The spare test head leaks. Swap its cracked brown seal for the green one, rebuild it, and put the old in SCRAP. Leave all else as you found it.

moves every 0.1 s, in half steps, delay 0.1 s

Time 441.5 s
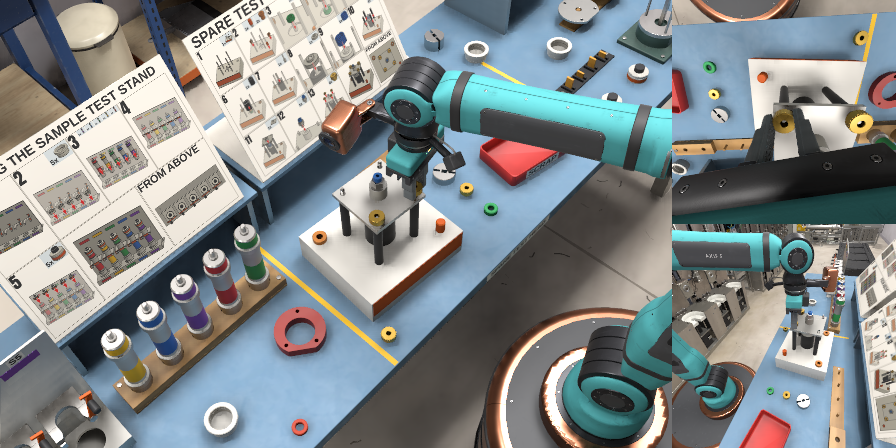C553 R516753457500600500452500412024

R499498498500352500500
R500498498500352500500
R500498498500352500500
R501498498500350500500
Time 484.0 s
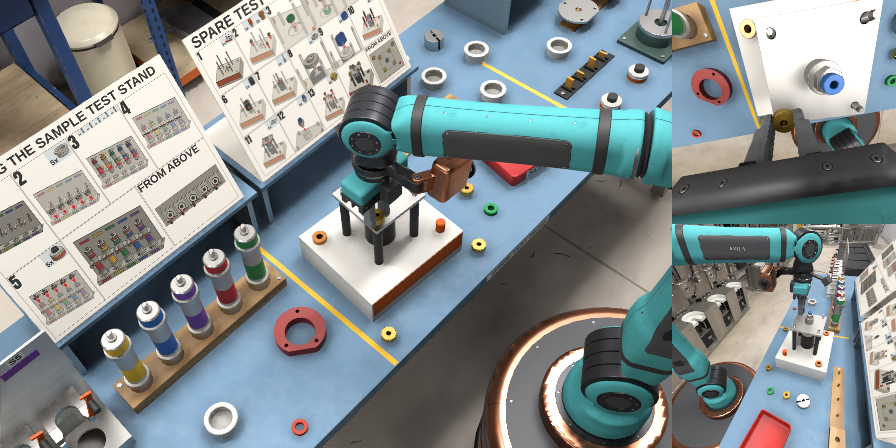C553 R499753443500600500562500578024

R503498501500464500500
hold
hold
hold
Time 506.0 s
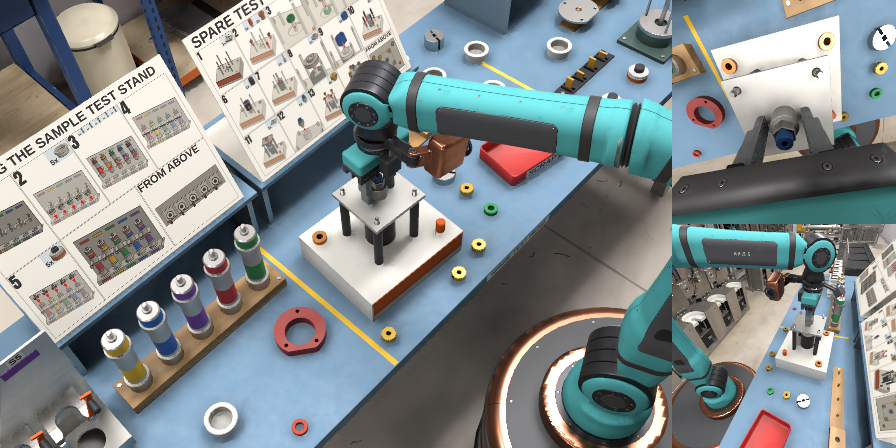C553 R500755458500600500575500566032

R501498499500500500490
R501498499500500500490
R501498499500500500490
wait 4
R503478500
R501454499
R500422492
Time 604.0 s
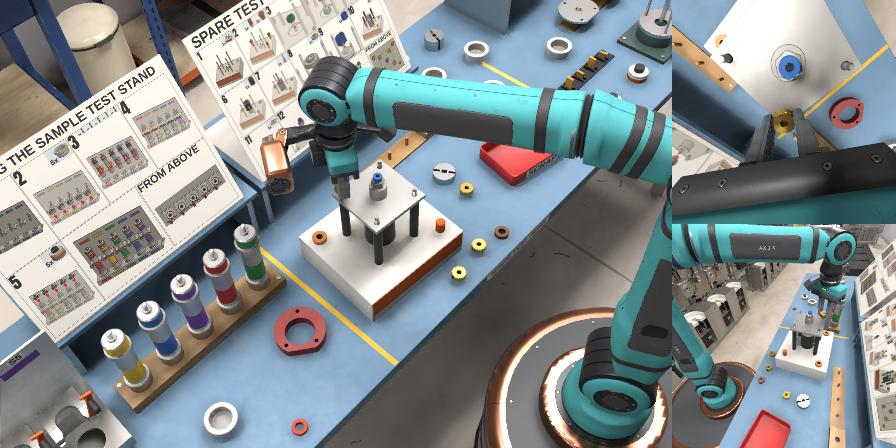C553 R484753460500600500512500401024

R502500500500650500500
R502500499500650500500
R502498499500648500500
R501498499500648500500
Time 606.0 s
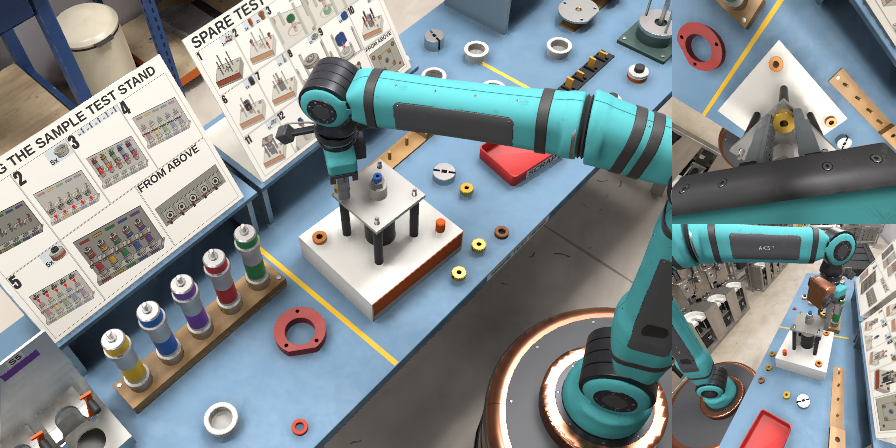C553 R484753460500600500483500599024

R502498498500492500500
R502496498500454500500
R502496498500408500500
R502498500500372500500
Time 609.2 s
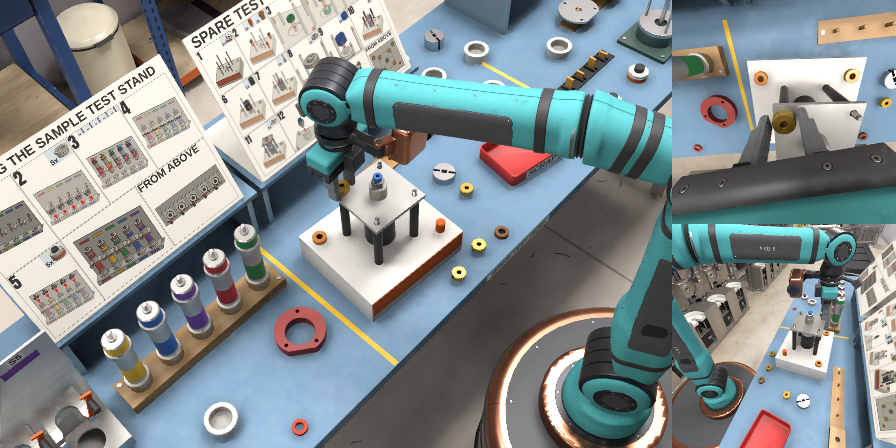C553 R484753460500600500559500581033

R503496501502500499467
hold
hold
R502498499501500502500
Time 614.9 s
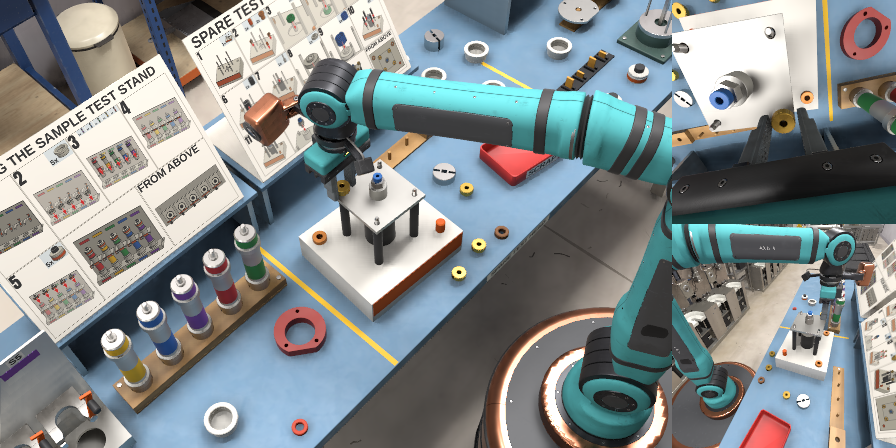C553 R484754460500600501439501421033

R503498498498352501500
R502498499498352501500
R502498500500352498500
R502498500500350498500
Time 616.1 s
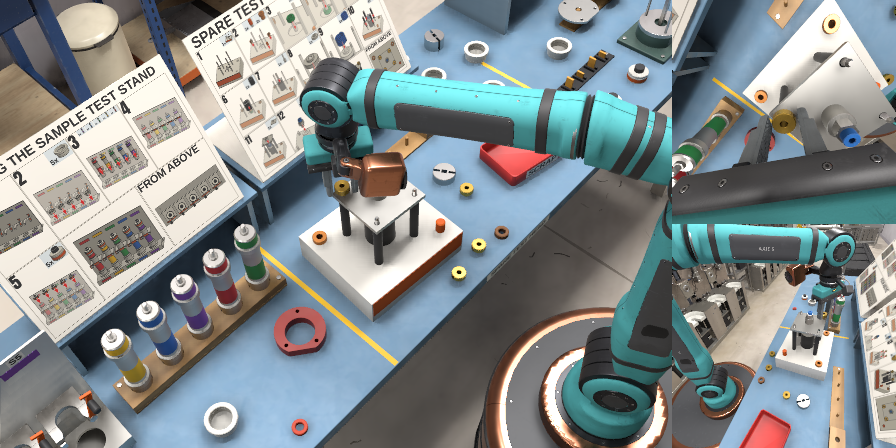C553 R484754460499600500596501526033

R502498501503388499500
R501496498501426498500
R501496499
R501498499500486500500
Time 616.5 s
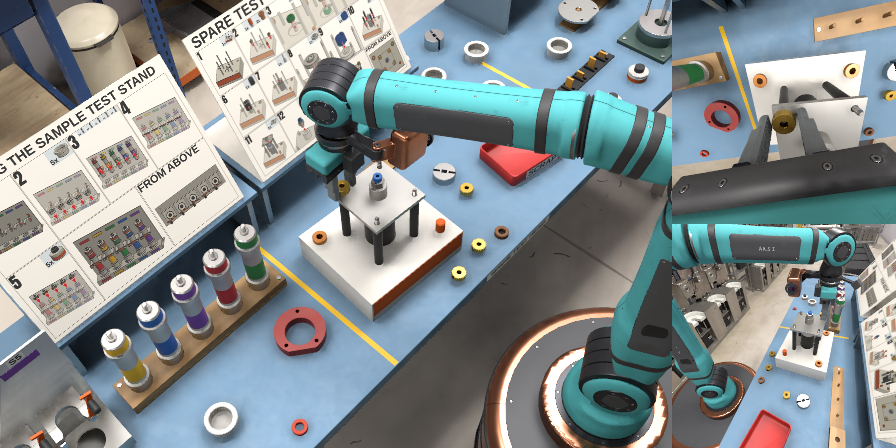C553 R484754460500600500565500576033

hold
R503498500500500500467
R503498500500500500500
hold
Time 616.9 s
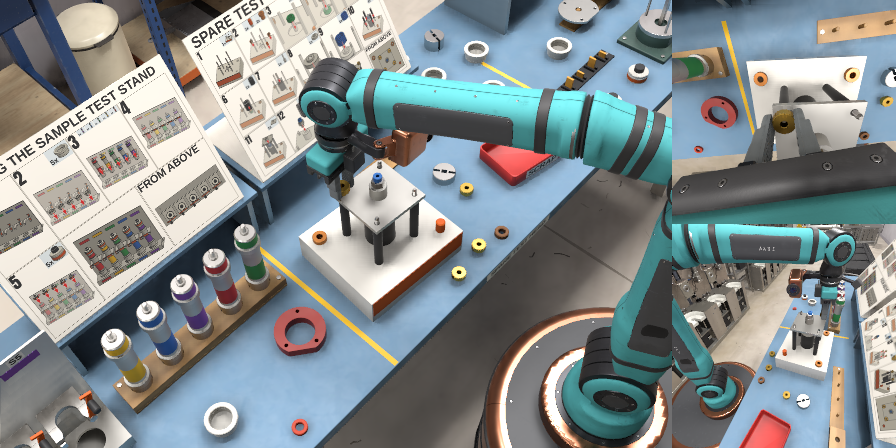C553 R484754460500600500562500579024

hold
R502498499500508500500
R502498499500546500500
R502498499500592500500
R501498499500626500500
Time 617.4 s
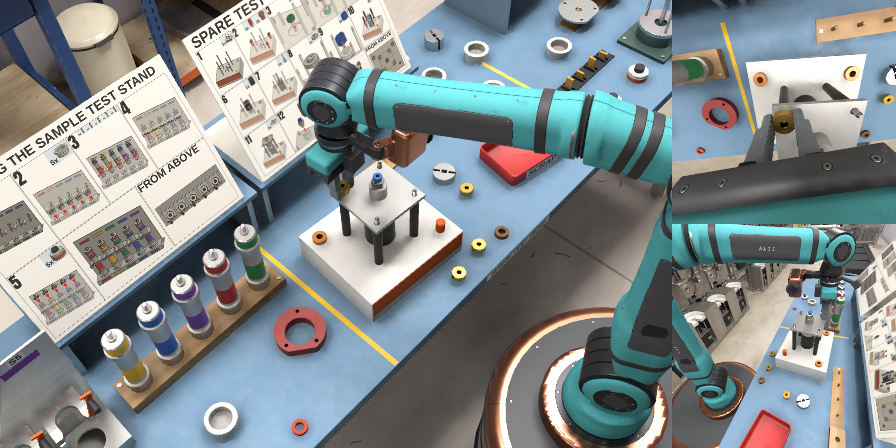C553 R484754460500600500566500575024

R501498498500642500500
R503498499500646500500
R503498499500648500500
R502498500500648500500
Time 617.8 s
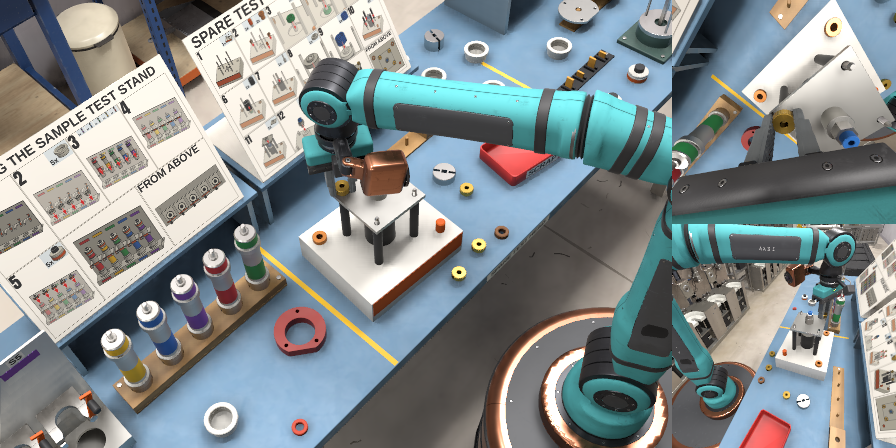C553 R484754460500600500599500511024

R502498500500650500500
R502498499500650500500
R502498499500650500500
R501498499500648500500
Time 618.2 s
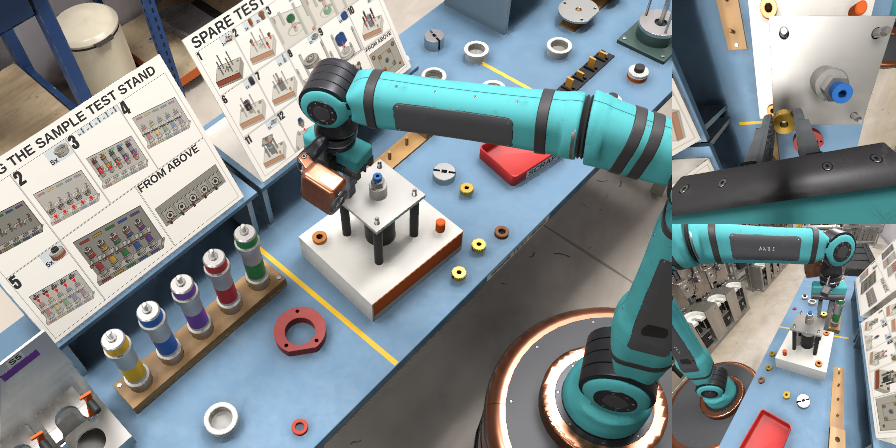C553 R484754460500600500574500433024

R501498498500648500500
R501498498499648502500
R500498500500648502500
R502498500500648502500
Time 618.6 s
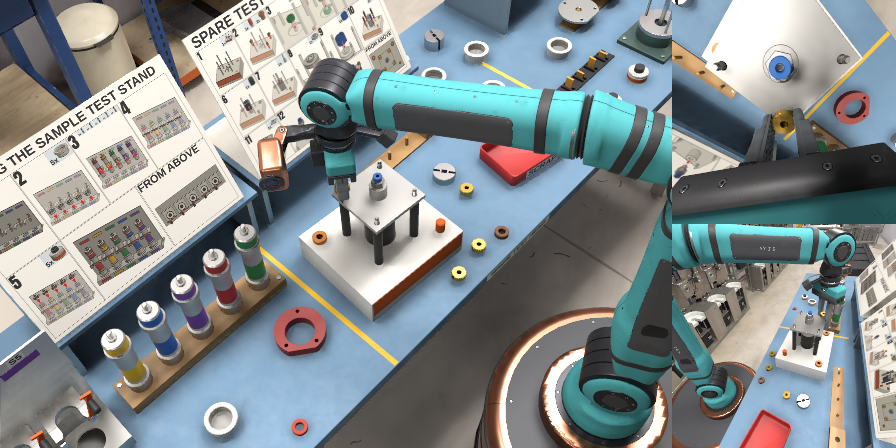C553 R484754460500600500501500400024

R502498500500648500500
R502498499500648500500
R502498499500650500500
R501498499500650500500
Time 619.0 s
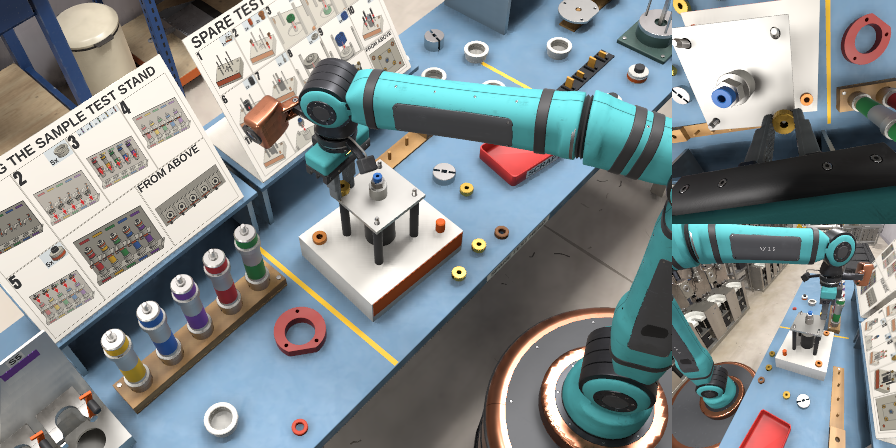C553 R484754460500600500427500432024

R500498500500650500500
R502498501500648500500
R502498500500648500500
R502498500500648500500
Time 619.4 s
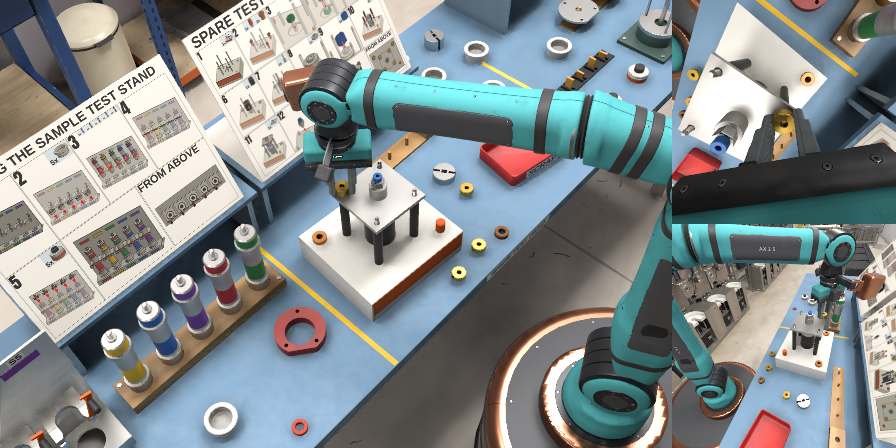C553 R484754460500600500400500509024

R502498499500648500500
R502498499500648500500
R501498499500644500500
R503498500500618500500
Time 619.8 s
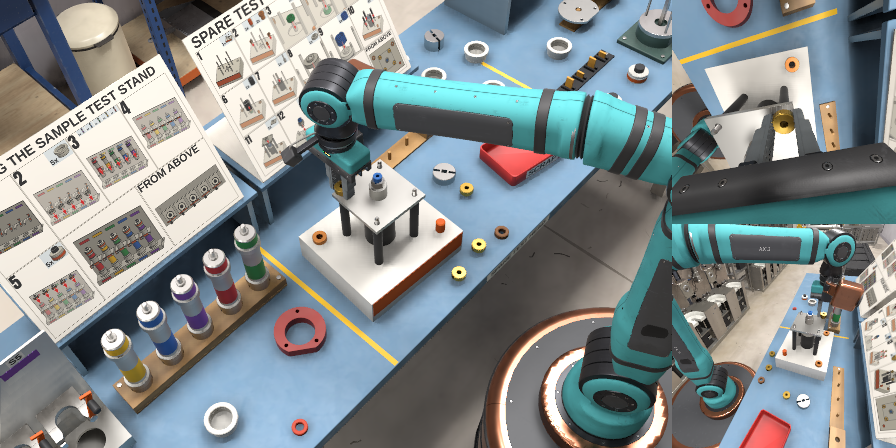C553 R484754460500600500440500580024

R502498501500584500500
R502498501500546500500
hold
hold
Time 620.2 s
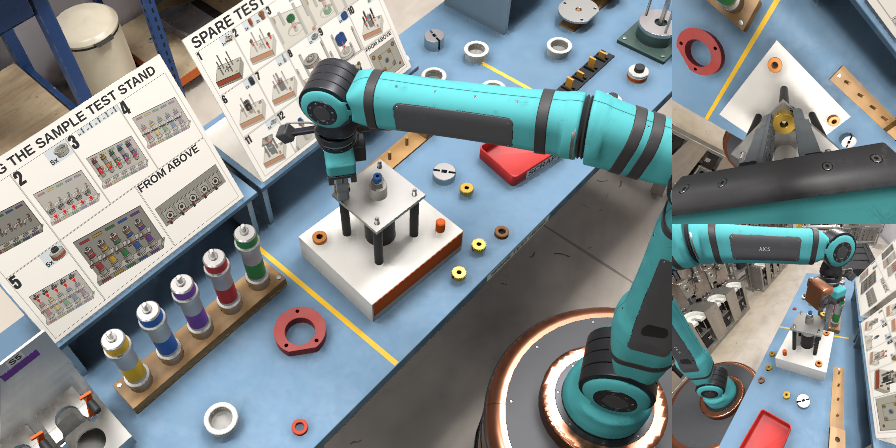C553 R484754460500600500490500600024

hold
hold
R502498500500500500515
R502498500500500500509
hold
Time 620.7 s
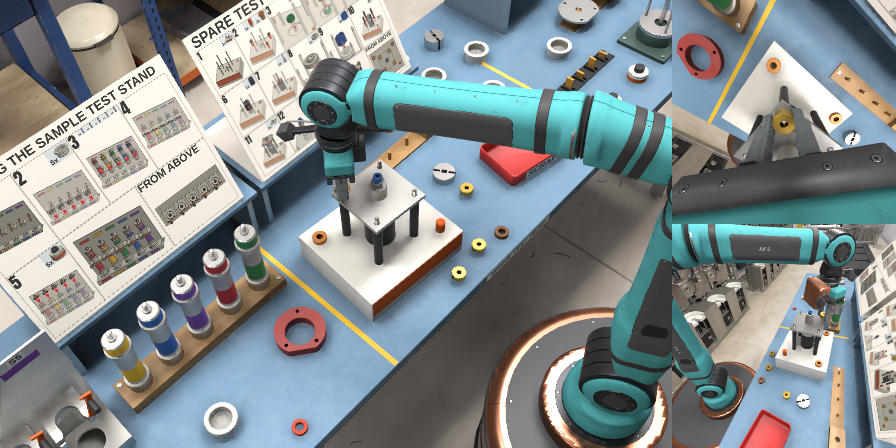C553 R484754460500600500493500600030

hold
R502496498500494500500
R502496498500454500500
R502498498500410500500
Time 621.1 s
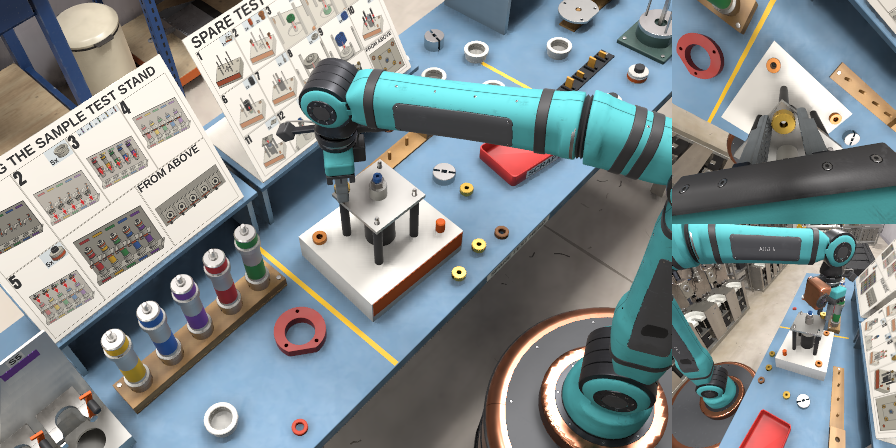C553 R484754460500600500491500600033

R502498500500372500500
R502498501502358501500
R502498501502352501500
R501498498502352501500
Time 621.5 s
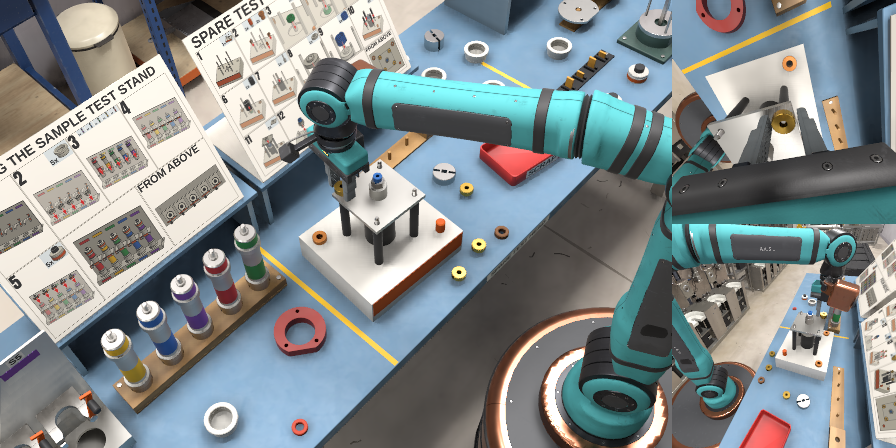C553 R484754460500600500431500573033

R502498499501352502500
R502498499500352500500
R502498499500352500500
R502498500500350500500
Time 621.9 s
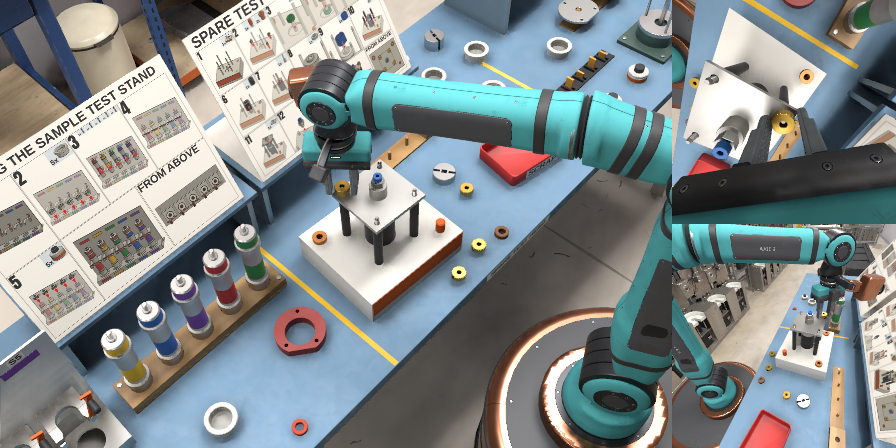C553 R484754460501600500400501498033

R502498500500350502500
R503496499499352502500
R503496499499352502500
R503498500499352501500
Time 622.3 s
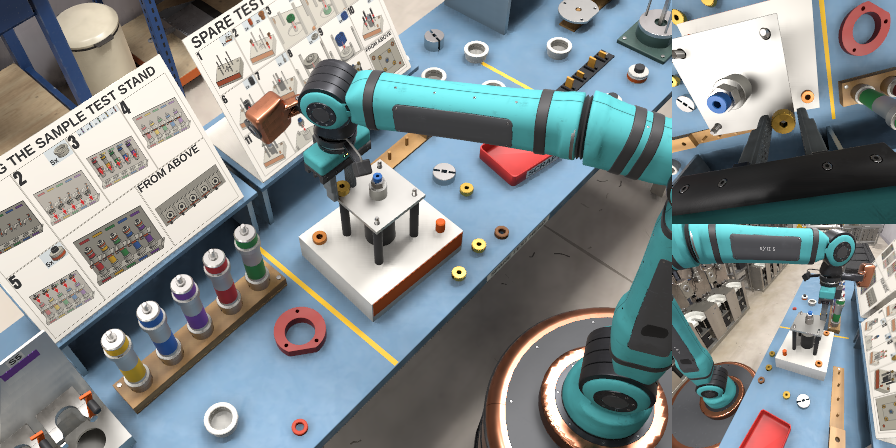C553 R484754460500600501435501424033

R503498501498352501500
R502498499500352500500
R502498500500352500500
R502498500500352498500
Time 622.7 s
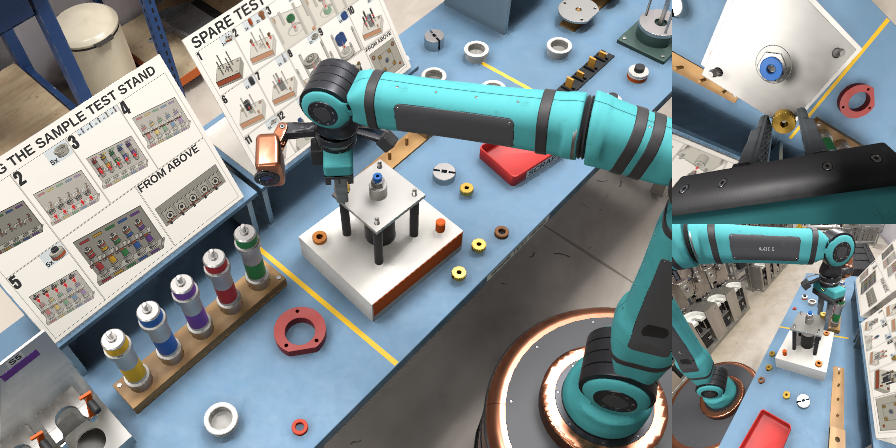C553 R484754460499600501512501401033

R502498500500350498500
R503498499499350497500
R501498498498352499500
R501498499499352499500
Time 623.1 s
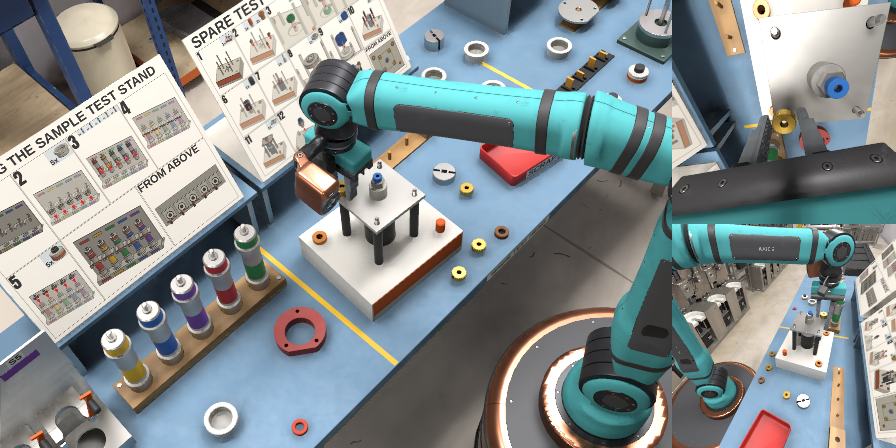C553 R484754460500600501582501442033

R502498499500352500500
R502498499500352500500
R502498500500352500500
R502498500500358498500
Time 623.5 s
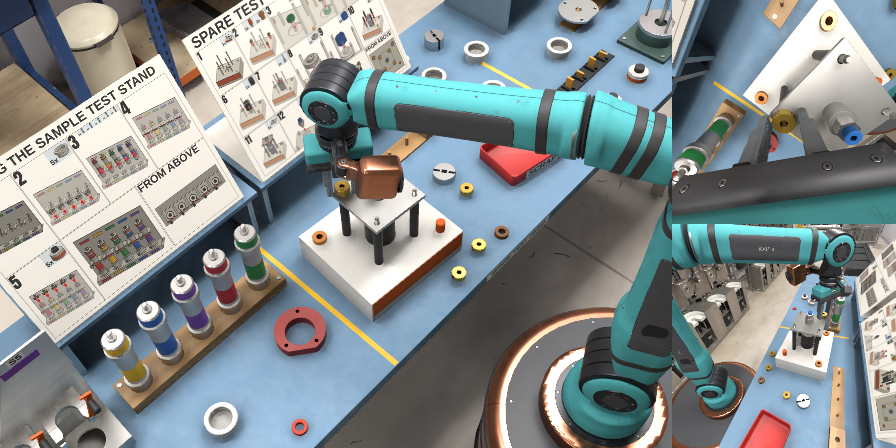C553 R484754459499600500598501521033

R502498501503388499500
R503496499503428499500
R503496500501464498500
R501498499500486500500
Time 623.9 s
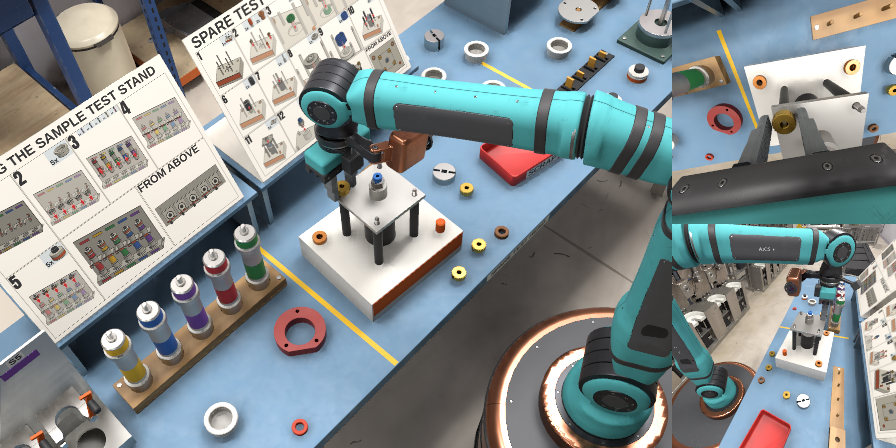C553 R484754460500600500569500573033

hold
R502498499500500500467
hold
hold
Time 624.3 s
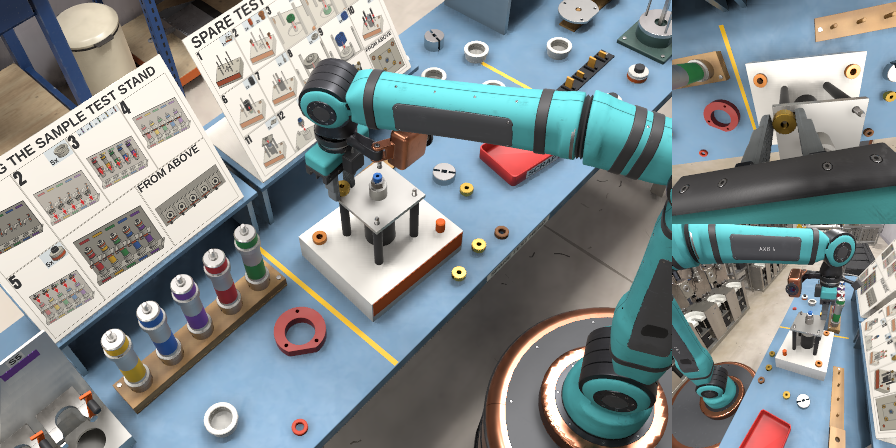C553 R484754460500600500566500575024

hold
R503498500500508500500
R502498499500546500500
R501498499500590500500
R501498499500626500500
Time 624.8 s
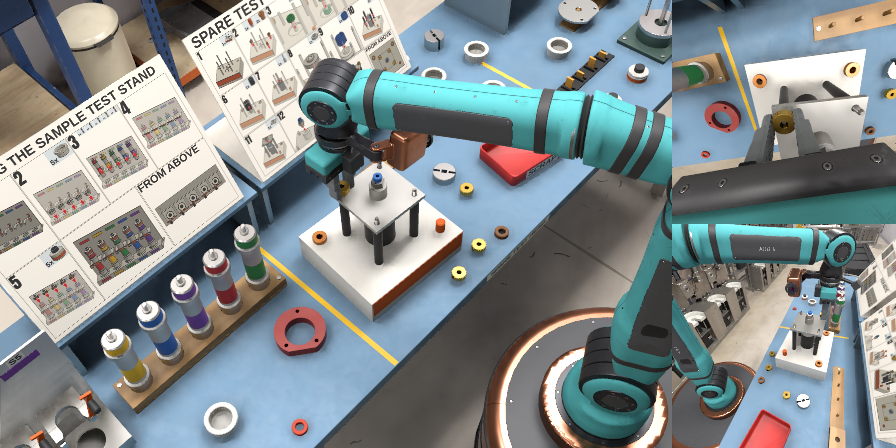C553 R484754460500600500570500571024

R503498500500642500500
R503498499500648500500
R502498499500648500500
R502498498500648500500
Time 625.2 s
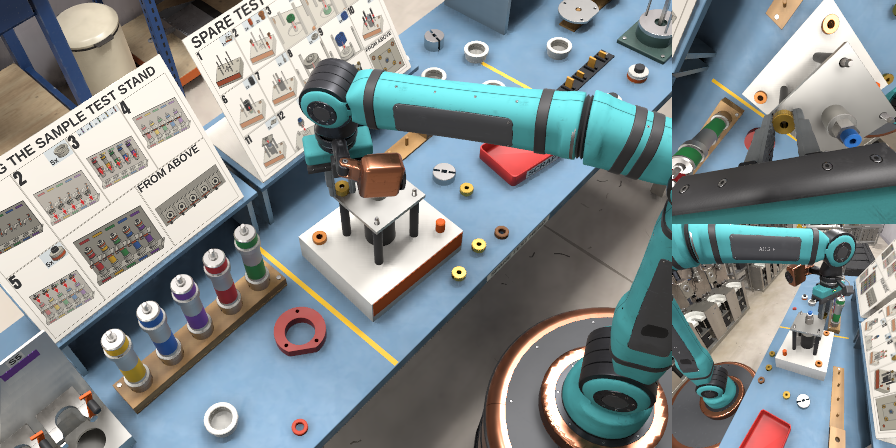C553 R484754460500600500600500505024

R502498500500648500500
R502498499500648500500
R502498499500648500500
R501498499500648500500
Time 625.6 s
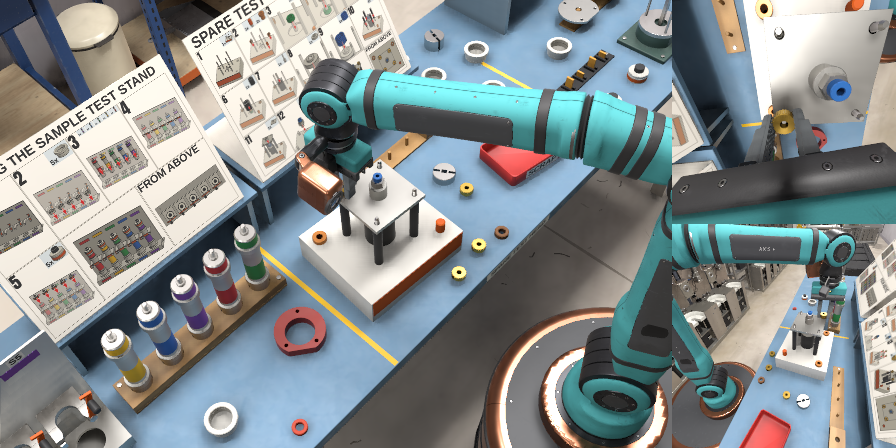C553 R485754460500600500571500430024

R501498498500650500500
R501498498500650500500
R500498500500650500500
R500498500500648500500
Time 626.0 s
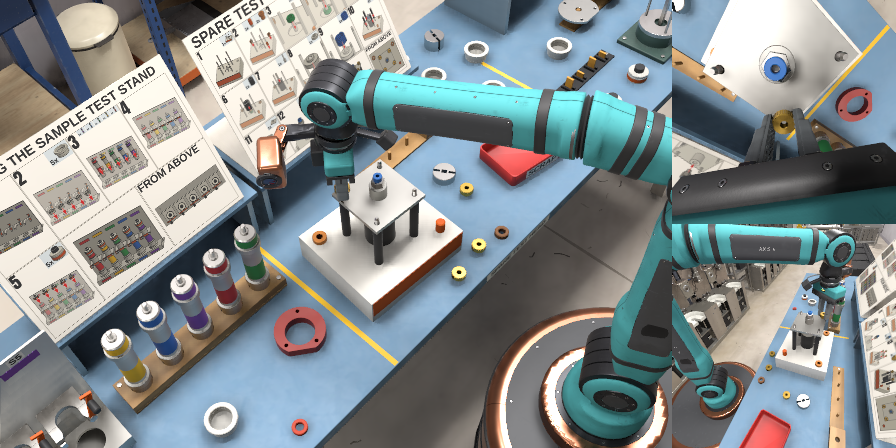C553 R485754460500600500495500400024

R500498500501648502500
R500498500501648502500
R500498500501648502500
R500498500500648500500
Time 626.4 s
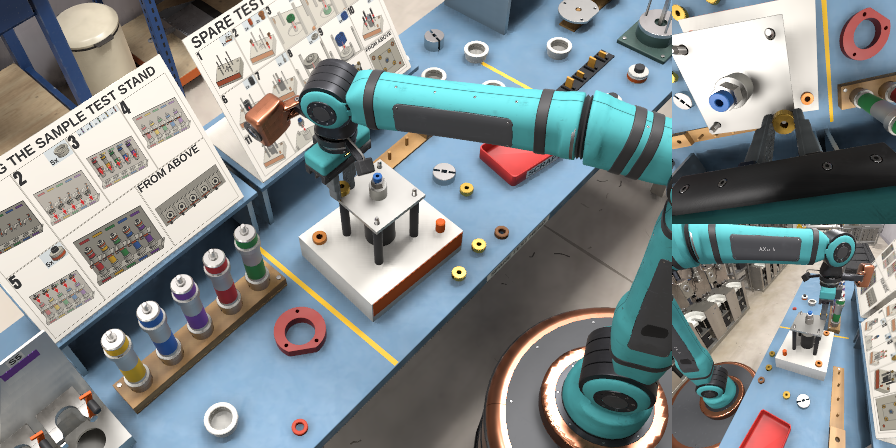C553 R485754459500600500423500436024

R502498501500648500500
R502498501500650500500
R502498500500650500500
R502498500500650500500
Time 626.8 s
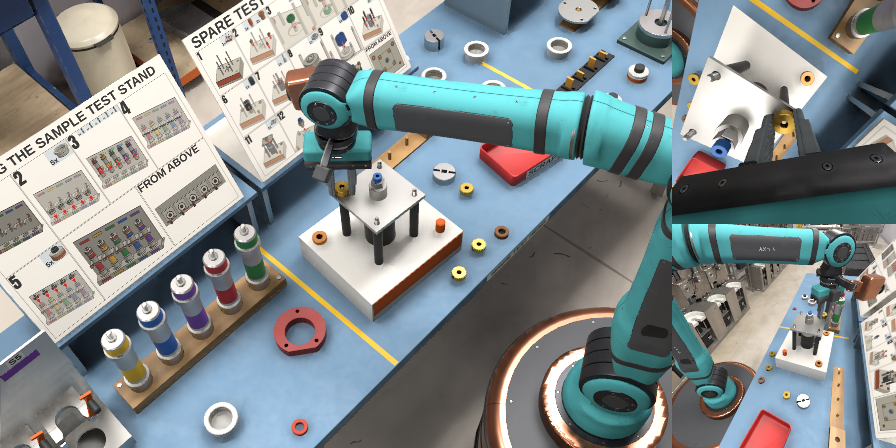C553 R484754459500600500401500514024

R502498499500648500500
R503498501500648500500
R503498500500642500500
R503498499500616500500
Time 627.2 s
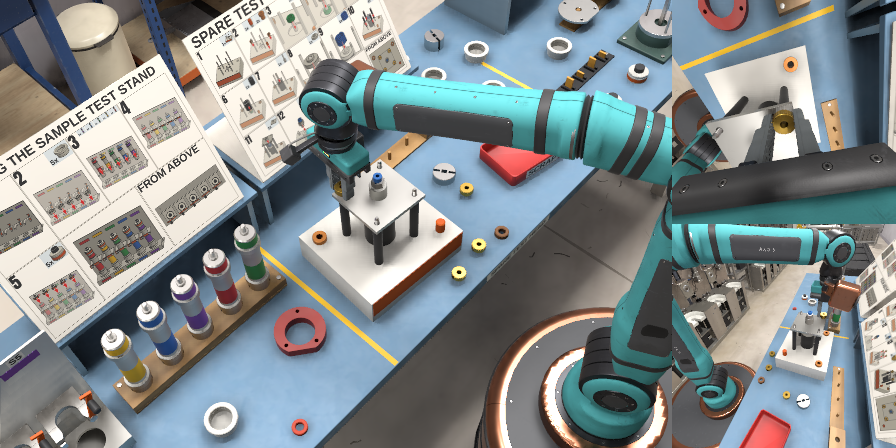C553 R484754460500600500444500583024

R502498501500584500500
R502498500500548500500
hold
hold
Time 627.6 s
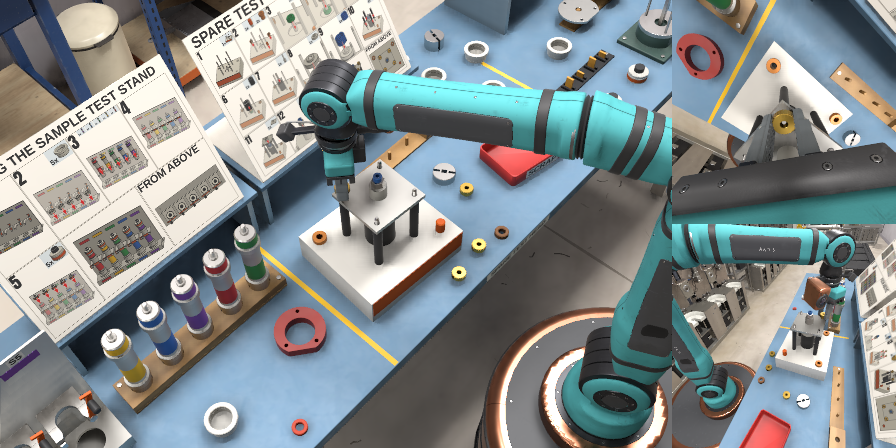C553 R484754460500600500496500600024

hold
hold
R502498500500500500515
R502498500500500500509
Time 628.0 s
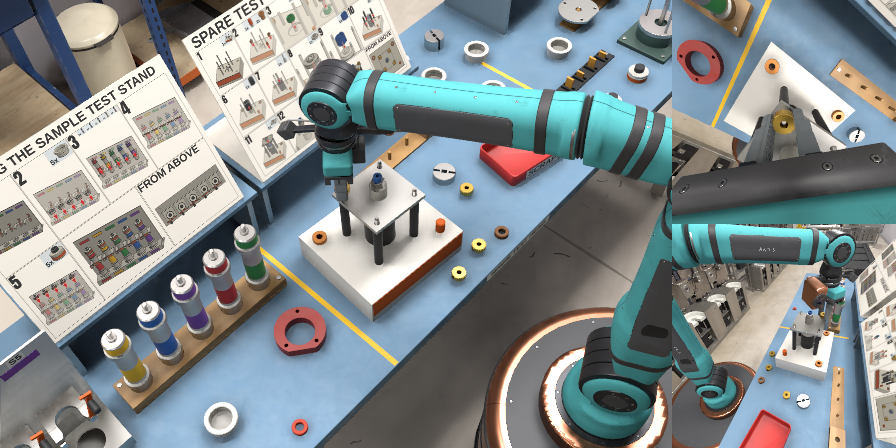C553 R484754460500600500499500600024

R502496500500492500500
R502496498500454500500
R502496498500408500500
R502498498500372500500
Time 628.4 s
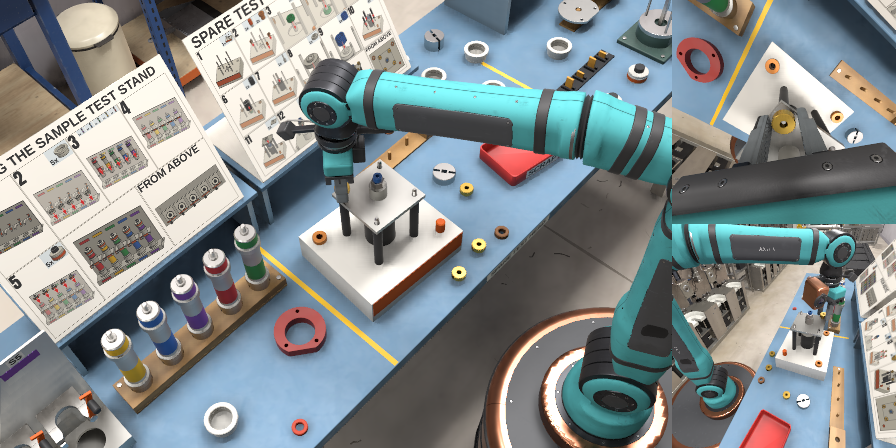C553 R484754460500600500493500600033

R502498500500358500500
R502498501502354501500
R503498499502352501500
R503498500501350501500
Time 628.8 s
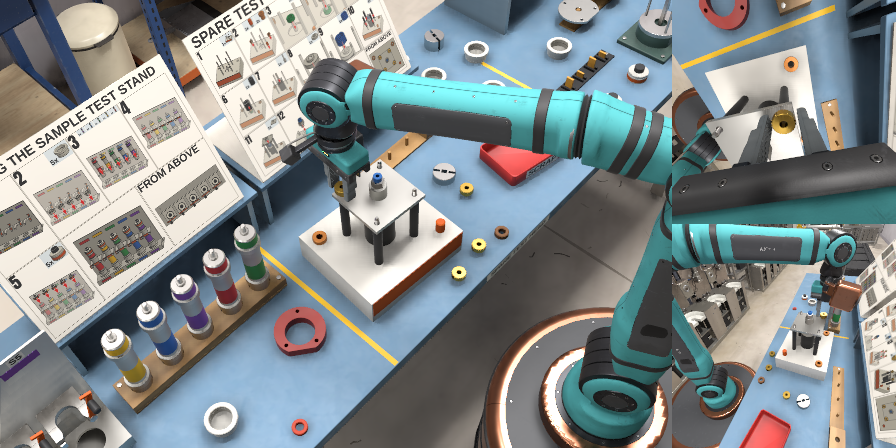C553 R484754460500600500428501569033

R503498498501350502500
R502498499501352502500
R502498500500352502500
R502498500500352500500
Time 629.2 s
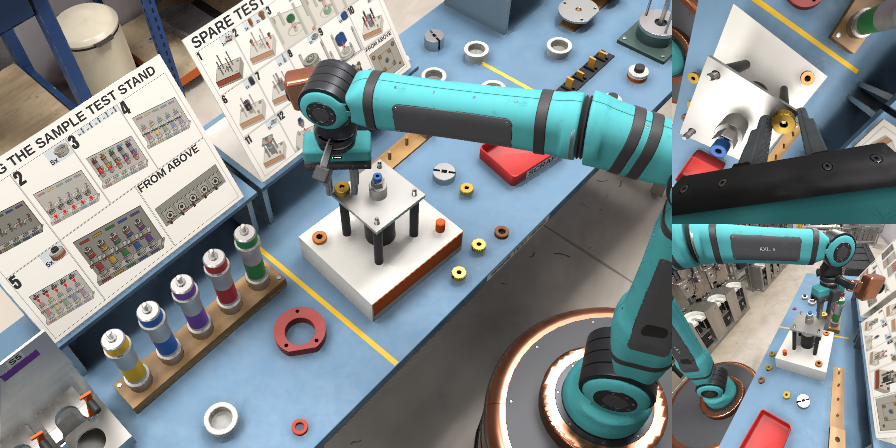C553 R484754460500600500400500492033

R502498501500352500500
R503498499500352500500
R503498500499352502500
R502496499498352501500
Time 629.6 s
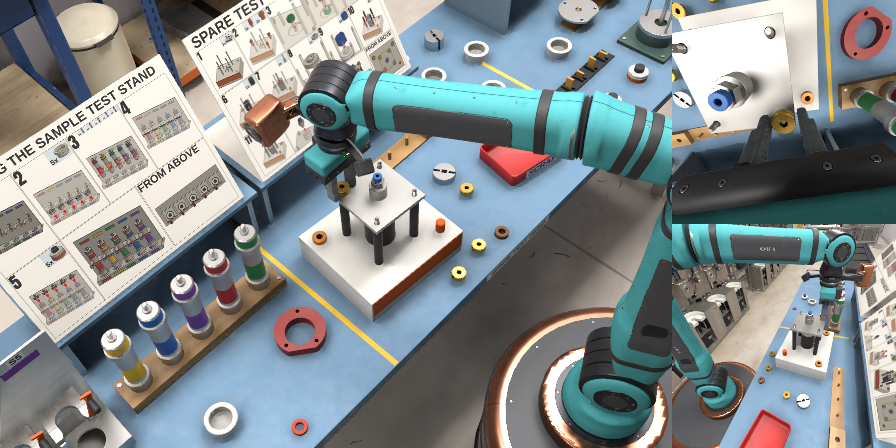C553 R484754460500600501438501421033

R502496499498350501500
R502498500500350500500
R502498500500352500500
R502498500500352500500
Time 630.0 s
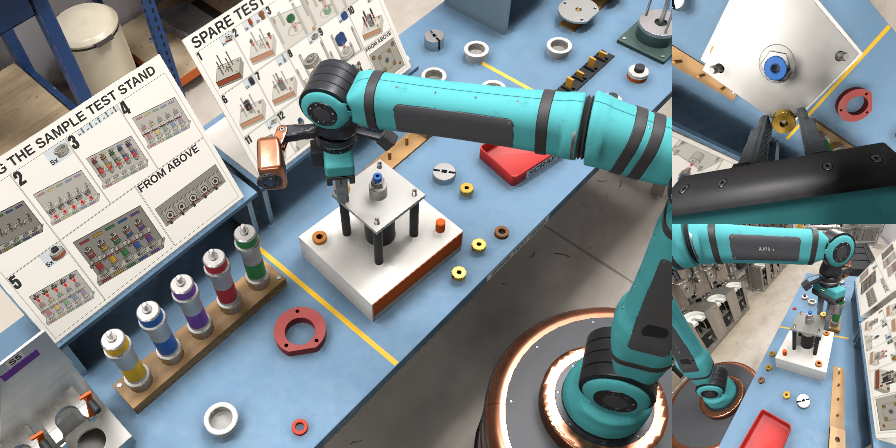C553 R484754460499600500517501402033

R502498501499352497500
R503498500500352497500
R501498499500356497500
R502498499500384500500
